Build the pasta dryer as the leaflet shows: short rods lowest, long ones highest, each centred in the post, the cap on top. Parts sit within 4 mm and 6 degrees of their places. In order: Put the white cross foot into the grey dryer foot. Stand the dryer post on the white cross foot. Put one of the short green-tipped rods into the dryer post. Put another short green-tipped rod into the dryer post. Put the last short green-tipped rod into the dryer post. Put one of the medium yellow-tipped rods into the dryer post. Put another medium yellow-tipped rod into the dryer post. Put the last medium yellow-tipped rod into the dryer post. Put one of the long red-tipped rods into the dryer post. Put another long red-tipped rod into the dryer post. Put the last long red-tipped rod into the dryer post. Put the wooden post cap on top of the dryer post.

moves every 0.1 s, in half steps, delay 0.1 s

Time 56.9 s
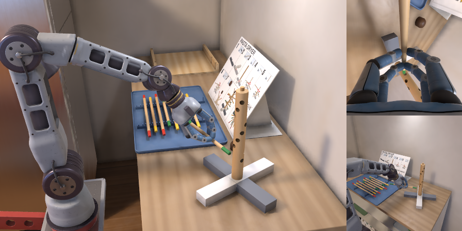C529 R520657494562578492572448546007t518489645i518511647m482505645r482494645e395574480

R508500491i502485493
R505500493i503485493
R502500496i503485493
Ri503485493
Ri503485493
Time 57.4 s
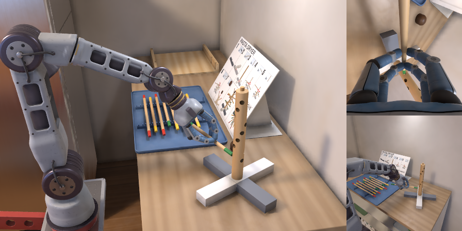C529 R521657492562578492571448547007t518489645i518511647m482505646r482494645e396574480

Ri503485493
R502500496500498500500i503485493
R506498492i503485493
R508498488500498500500i503485493
R510500487t500510496i503485493
Ri503485493
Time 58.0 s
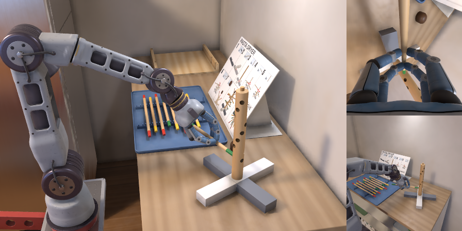C529 R522656490562578493571448548007t518489645i518511647m482505646r482494645e397574481

Ri503485493
Ri503485493
Ri503485493
R500500497t500508496i504487494m500486493r500512494
R509500485t500506498i504490496m500489495r500510496
R518502472t500505498i504492497m500491496r500508497
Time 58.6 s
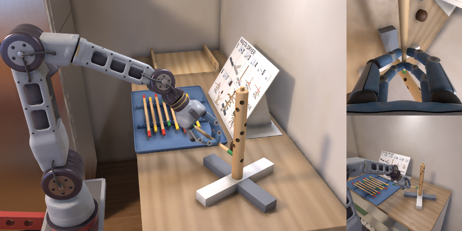C529 R523657489562578493571448548007t518489645i518511647m482505646r482494645e397574481

R530502455t500504498i503493497m500493496r500506497
R535502445500500497500t500504498i503494497m500494497r500506497
R532502450t500503499i503495498m500494498r500505498
R523502462i503495498m500495498r500504498
R512500480t500502499i502495498
